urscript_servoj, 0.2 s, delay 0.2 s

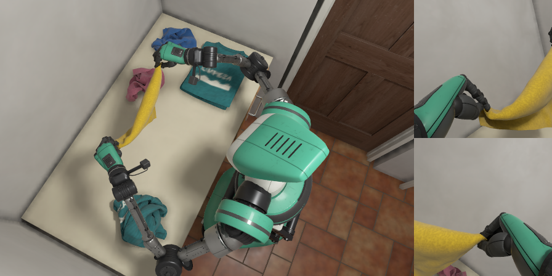R joints 79 47 -32 116 45 -80 38, 577 -179 1217, 55 12 -82, 82 12 56, 0, tips 14 43 124, 21 50 125, 3 48 124, -12 47 122, -28 48 109. L joints 59 47 -21 110 68 -56 24, 591 148 1151, 39 -54 -75, -79 23 -57, 0, tips 8 -50 120, 20 -37 120, 10 -57 129, -12 -47 122, -28 -48 109. Torso joints 217. Base. Camera 142 349 2187, 14 -33 -93, -90 -43 2
servoj([1.3798, 0.8257, -0.5506, 2.0266, 0.7937, -1.4034, 0.6600]) # right
rq_move(255) # right
set_thumb([0.014, 0.043, 0.124]) # right
set_index([0.021, 0.050, 0.125]) # right
set_middle([0.003, 0.048, 0.124]) # right
set_ring([-0.012, 0.047, 0.122]) # right
set_little([-0.028, 0.048, 0.109]) # right
servoj([1.0299, 0.8271, -0.3673, 1.9257, 1.1868, -0.9836, 0.4226]) # left
rq_move(255) # left
set_thumb([0.008, -0.050, 0.120]) # left
set_index([0.020, -0.037, 0.120]) # left
set_middle([0.010, -0.057, 0.129]) # left
set_ring([-0.012, -0.047, 0.122]) # left
set_little([-0.028, -0.048, 0.109]) # left
set_torso([0.217])
set_base([0.000, 0.000, 0.0000])

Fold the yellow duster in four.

servoj([1.3857, 0.8248, -0.5521, 2.0225, 0.7961, -1.4012, 0.6448]) # right
set_thumb([0.020, 0.080, 0.104]) # right
set_index([0.019, 0.027, 0.114]) # right
set_middle([0.005, 0.039, 0.119]) # right
set_ring([-0.012, 0.048, 0.122]) # right
servoj([1.0262, 0.8290, -0.3668, 1.9261, 1.1889, -0.9840, 0.4218]) # left
set_thumb([0.019, -0.075, 0.106]) # left
set_index([0.019, -0.028, 0.115]) # left
set_middle([0.005, -0.039, 0.120]) # left
set_little([-0.028, -0.049, 0.109]) # left
set_base([0.000, 0.000, 0.0001])
